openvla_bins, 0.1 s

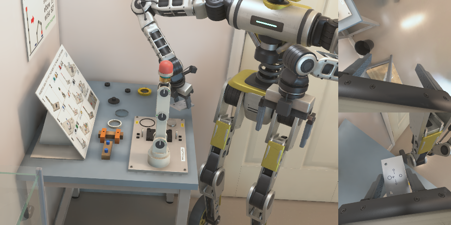R 56 -42 1737, 19 62 76, 76 39 -51, 56. L 290 55 1089, -8 86 51, 83 34 -44, 110. Base. Camera 936, 8 -86 -51

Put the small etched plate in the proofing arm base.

127 133 119 126 140 135 98 128 128 128 128 128 128 255 128 128 128
